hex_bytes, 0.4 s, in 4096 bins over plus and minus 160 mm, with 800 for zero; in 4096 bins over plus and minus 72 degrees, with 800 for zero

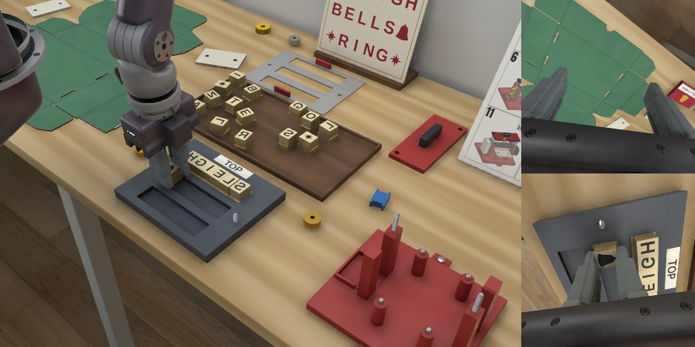R -136 560 641, 5 100 5, 67 -7 74, 23. L -504 344 932, 0 100 0, -95 0 30, 94. Base. Camera 1396, -1 66 75, 100 1 0

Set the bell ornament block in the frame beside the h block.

8198188458537FA800FFF800800800800800800000800800800
